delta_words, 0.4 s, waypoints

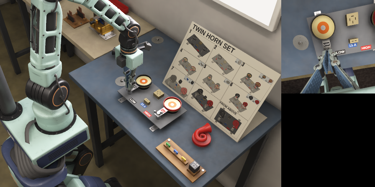R -40 972 991, 0 100 0, 70 0 -71, 3. Base. Camera 1056, 0 72 69, 100 -1 0

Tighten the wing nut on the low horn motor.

R away 2 cw 18 open 39 B500500500
